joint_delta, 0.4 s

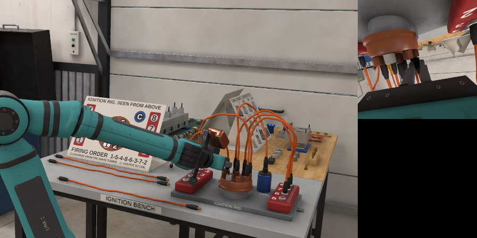R joints 33 -25 135 91 17 -97, 534 -236 124, 91 -26 -32, 27 96 0, 14. Base. Camera -795 -722 539, 87 45 -18, 46 -88 5

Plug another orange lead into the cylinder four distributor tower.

R500502499469499529498 B500500500
